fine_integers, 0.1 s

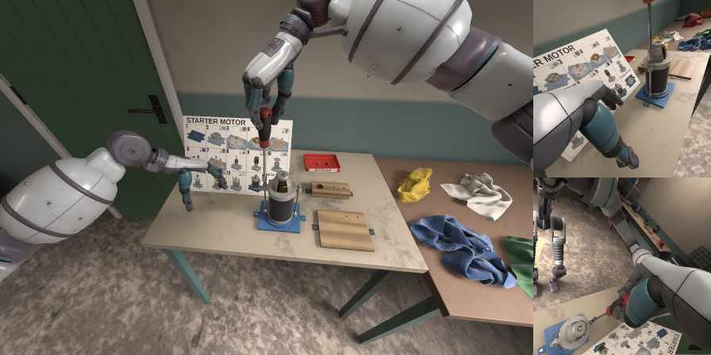R 639 50 390, 3 6 -100, -64 77 3, 11, tips 24 36 153, 24 79 154, 9 56 79. L 618 245 126, -18 -25 -95, -81 58 0, 111, tips 21 8 153, 34 -123 155, 9 -124 154. Base. Camera 206 8 610, 72 7 -69, 9 -100 0
63903,4959,38983,-10484,29106,753,1091,2357,3632,15290,2392,7918,15447,862,5607,7908,61839,24455,12559,13063,-25379,2008,11071,2087,751,15289,3358,-12347,15474,895,-12373,15450,0,0,0

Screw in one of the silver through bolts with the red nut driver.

63880,5207,38283,-10478,29104,755,0,3018,7865,13470,3134,3834,13505,861,5610,7900,61831,24445,12560,13063,-25379,2007,11086,2063,699,15325,3339,-12363,15475,900,-12356,15450,-16,-7,-3
